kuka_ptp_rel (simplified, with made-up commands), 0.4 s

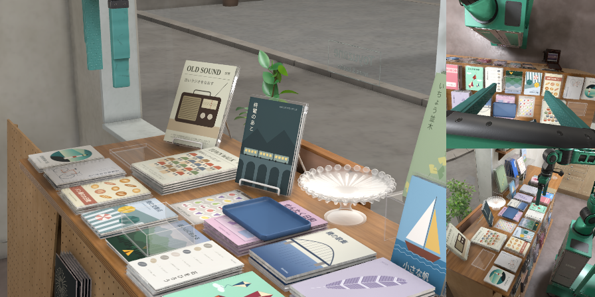R joints -27 1 7 94 -1 85 39, 638 202 303, -1 1 -100, 5 100 1, 128. Camera 255 -901 546, 45 84 -31, 88 -48 -2

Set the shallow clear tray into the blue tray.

PTP_REL {A1 3.32, A2 9.66, A3 9.15, A4 -4.65, A5 1.08, A6 -4.64, A7 19.48}
GRIP(123.0)
